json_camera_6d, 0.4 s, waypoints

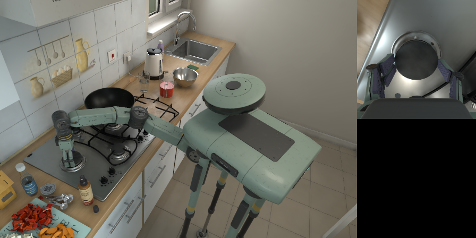R -547 194 1219, -9 77 63, -19 -64 75, 93. Base. Camera 1934, 10 -77 -63
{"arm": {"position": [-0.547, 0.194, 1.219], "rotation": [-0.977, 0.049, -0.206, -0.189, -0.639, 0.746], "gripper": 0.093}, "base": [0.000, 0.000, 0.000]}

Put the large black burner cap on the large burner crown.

{"arm": {"position": [-0.548, 0.196, 1.221], "rotation": [-0.977, 0.048, -0.207, -0.189, -0.638, 0.746], "gripper": 0.106}, "base": [0.000, 0.000, 0.000]}
